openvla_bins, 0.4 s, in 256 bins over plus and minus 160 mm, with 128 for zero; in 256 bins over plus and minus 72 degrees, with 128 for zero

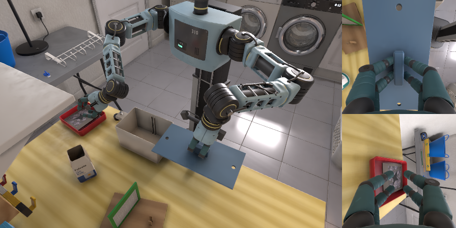R -381 -20 943, -78 35 52, -53 -82 -23, 19, tips 19 -18 131, 19 17 131, -19 17 131, -19 -18 131. L 93 111 691, -14 65 75, 50 -60 62, 14, tips 19 14 130, 19 -15 131, -19 -15 131, -19 15 130. Base. Camera 756, -1 -72 -69

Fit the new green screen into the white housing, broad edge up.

137 137 81 98 146 115 46 128 128 128 128 128 128 128 128 128 128 128 128 128 128 128 128 128 128 0 128 128 128 128 128 128 128 128 128 128 128 128 128 128 128
